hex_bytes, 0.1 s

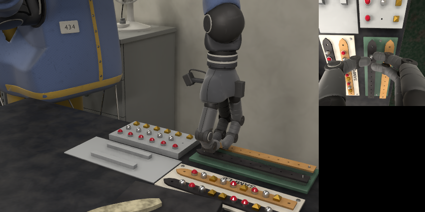R 124 358 770, 0 100 0, 59 0 81, 3, tips 0 -15 159, 15 12 161, -15 9 159. Base. Camera 396, 0 32 95, 100 0 0

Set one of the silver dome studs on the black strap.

7FD7FF81A800800800FFF800800800800800800800800800800800800
